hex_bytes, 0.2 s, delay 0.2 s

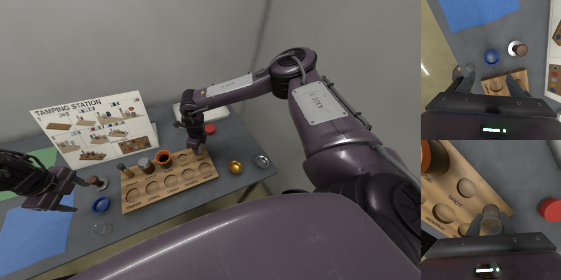R -61 587 369, 0 100 0, 28 0 96, 41. L -442 495 120, 0 100 0, -1 0 100, 70. Base. Camera 657, 0 81 58, 100 0 0

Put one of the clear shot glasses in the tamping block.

8037FD852800800800A6C8008008008008008005DC800800800
